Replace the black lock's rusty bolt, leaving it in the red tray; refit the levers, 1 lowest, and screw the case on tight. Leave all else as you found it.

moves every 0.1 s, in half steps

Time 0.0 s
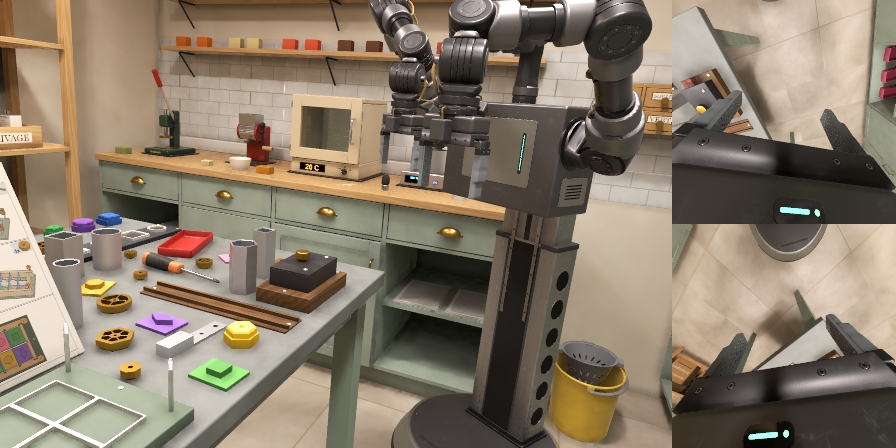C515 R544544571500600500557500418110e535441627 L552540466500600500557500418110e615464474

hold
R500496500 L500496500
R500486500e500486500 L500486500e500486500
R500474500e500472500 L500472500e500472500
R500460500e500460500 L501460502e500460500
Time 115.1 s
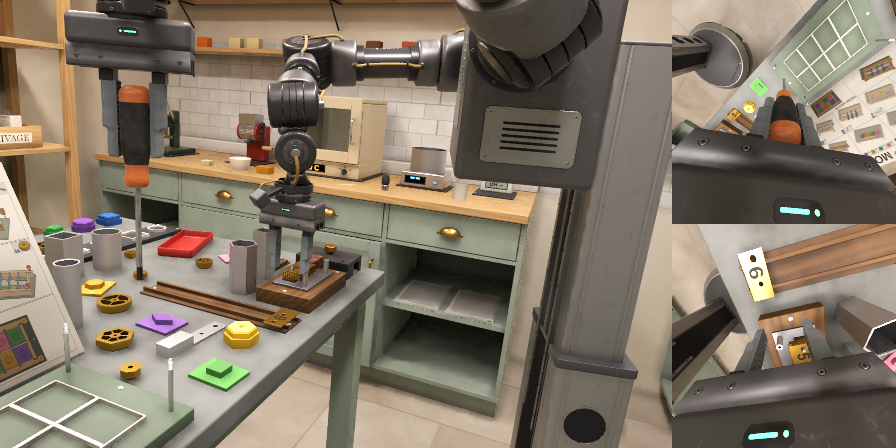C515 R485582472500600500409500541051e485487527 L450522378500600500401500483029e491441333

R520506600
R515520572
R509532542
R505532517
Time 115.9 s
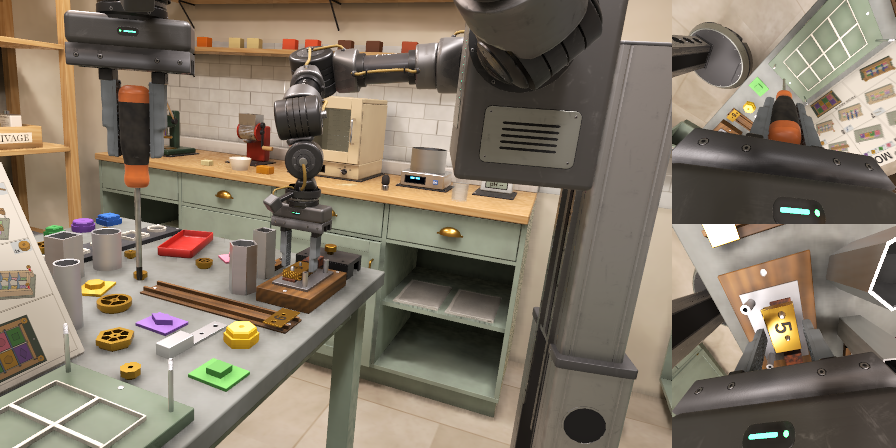C515 R488588488500600500409500541051e488491542 L450522378500600500401500483029e491441334

hold
hold
R500500500500500500460
R500500500500500500460
R500500500500500500460
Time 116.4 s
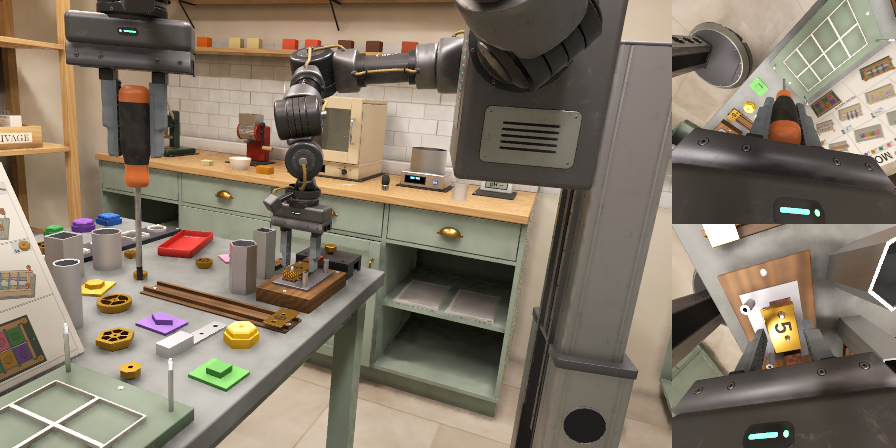C515 R488588488500600500409500541044e488491542 L450522378500600500401500483029e491441334

hold
R500500500500500500461
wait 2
R500494500
R502486499
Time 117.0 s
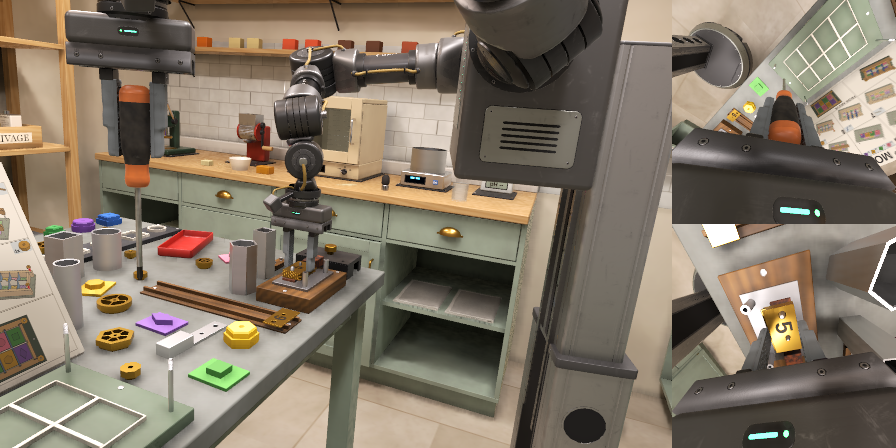C515 R488588488500600500409500541039e488491542 L450522378500600500401500483029e491441334

R502472499
R500464494
R494464470
R490474444
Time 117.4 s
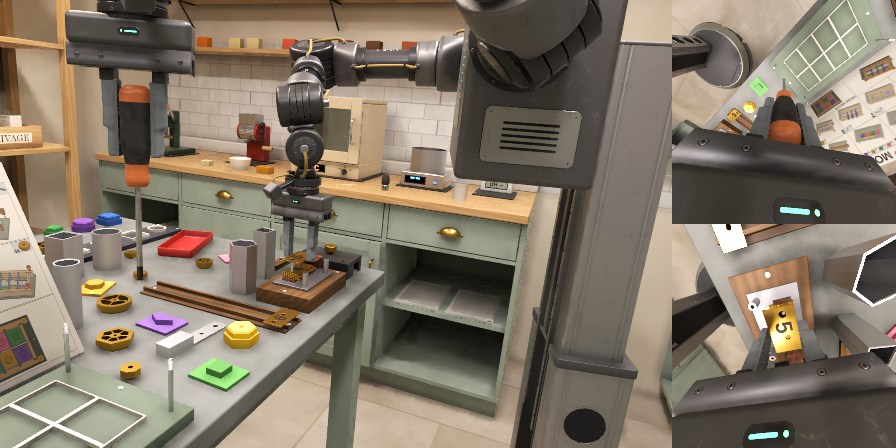C515 R488581486500600500409500541039e487486541 L451522378500600500401500483029e491441334

R486492413e484492409
R483510390
R484528383
R488540388
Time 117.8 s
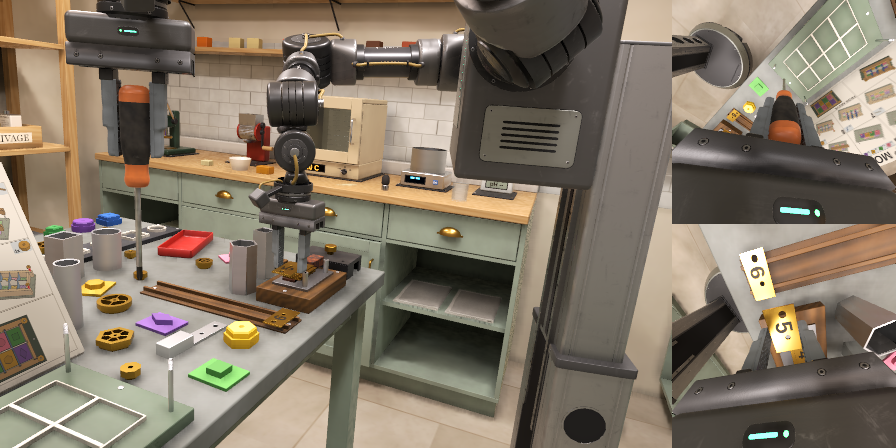C515 R485583465501600500409501541039e485488520 L450522378500600500401500483029e491441334

R495552414
R498558438
R500552468
R499540487
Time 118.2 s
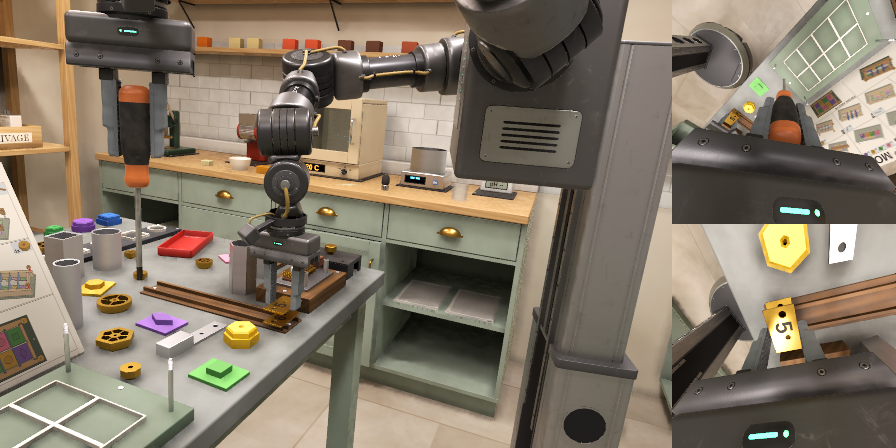C515 R484594451501600500409501541039e487497505 L451522378500600500401500483029e491441334

R500528500
R501516502
hold
hold
